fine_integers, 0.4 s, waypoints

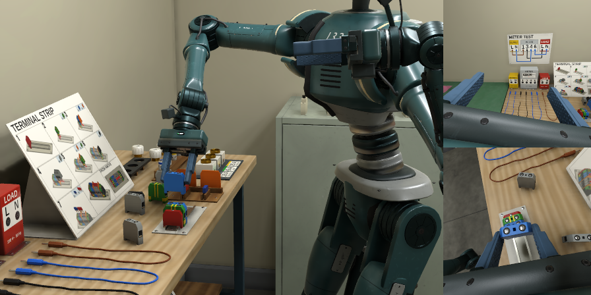R 460 -86 107, 34 52 -78, 83 -56 -2, 49. L 371 465 458, 91 -41 -7, -41 -87 -26, 110. Base. Camera 841 1571 602, -28 -93 -24, -96 29 -2
46007,-8616,10665,-23862,-12503,-8224,4886,37079,46497,45796,20914,-7482,20663,11000,0,0,0

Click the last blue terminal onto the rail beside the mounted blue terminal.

45376,-8260,6135,-23140,-13431,-7955,3887,37083,46475,45847,20916,-7483,20663,11000,-32,-12,-1
